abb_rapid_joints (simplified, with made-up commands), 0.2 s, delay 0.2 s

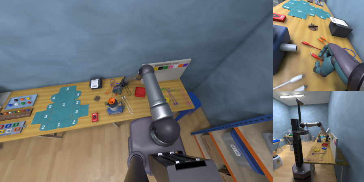R joints -6 88 24 61 32 35 -86, 532 315 -5, -31 10 -94, 31 95 0, 9, tips 19 30 106, 18 64 107, 6 43 74, -10 40 66, -21 39 60. Torso joints 794. Base. Camera 10 148 904, 51 -5 -86, -10 -99 0
MoveAbsJ [-6.4,88.1,23.7,60.6,31.9,34.5,-85.8], v10, fine, tool0;
g_MoveTo 9.0;
Set_thumb [18.8,29.6,106.1];
Set_index [17.7,63.9,107.4];
Set_middle [6.1,43.2,74.0];
Set_ring [-10.0,39.9,66.3];
Set_little [-21.5,38.8,59.9];
Set_torso [793.6];
Set_base [0.0,0.0,0.0];

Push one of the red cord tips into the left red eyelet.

MoveAbsJ [-6.4,88.4,23.5,60.0,31.8,34.8,-85.8], v20, fine, tool0;
g_MoveTo 3.0;
Set_thumb [17.1,33.8,107.1];
Set_index [17.9,60.2,108.1];
Set_middle [6.1,43.2,74.1];
Set_ring [-10.1,39.9,66.6];
Set_little [-21.0,38.9,60.2];
Set_base [0.1,0.0,0.0];
